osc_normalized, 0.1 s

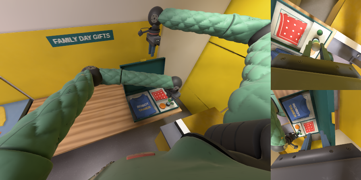R 703 -335 410, 0 0 -100, 100 1 0, 30. L 472 -448 117, 7 -23 -97, -96 -28 0, 27. Base. Head -18 48. Camera 139 -33 724, 63 -20 -75, -31 -95 0

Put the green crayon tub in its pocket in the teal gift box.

[0.000, 0.000, 0.000, 0.000, 0.000, 0.000, 0.45, -0.005, -0.054, -0.015, 0.003, -0.007, -0.041, 0.62, 0.000, 0.000, 0.000, 0.000, 0.000]
